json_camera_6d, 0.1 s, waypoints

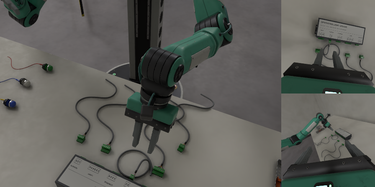R -299 -266 772, 67 70 -24, -73 58 -35, 110. L 7 126 672, -18 87 45, -90 -34 29, 31. Camera 695, 0 -69 -72
{"right": {"position": [-0.299, -0.266, 0.772], "rotation": [0.101, -0.410, -0.906, -0.735, 0.584, -0.346], "gripper": 0.110}, "left": {"position": [0.007, 0.126, 0.672], "rotation": [-0.403, 0.350, -0.846, -0.897, -0.336, 0.288], "gripper": 0.031}}

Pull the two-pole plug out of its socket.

{"right": {"position": [-0.298, -0.266, 0.772], "rotation": [0.101, -0.411, -0.906, -0.734, 0.584, -0.347], "gripper": 0.110}, "left": {"position": [-0.010, 0.172, 0.690], "rotation": [-0.408, 0.371, -0.834, -0.899, -0.322, 0.297], "gripper": 0.031}}
